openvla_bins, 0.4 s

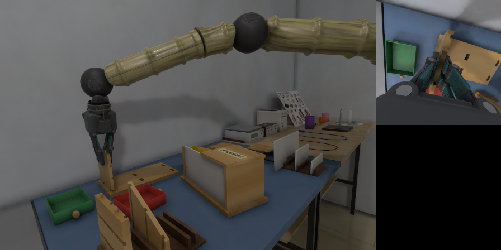R -267 101 642, -3 96 27, 79 -14 60, 8. Base. Camera 306, -5 -99 -16

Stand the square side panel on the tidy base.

129 143 130 128 128 128 0 128 128 128
